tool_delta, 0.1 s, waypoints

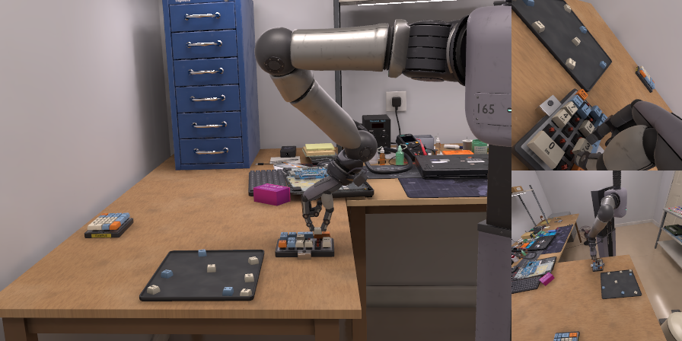R 116 412 1285, -1 100 0, -99 -1 15, 5, tips 13 26 105, 13 50 106, 6 37 59, -8 34 52. Base. Camera 464, -1 21 98, 100 5 0

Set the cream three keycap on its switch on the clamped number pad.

R500501500500500498495t500505499i501494498m500500500r500500500 B500500500
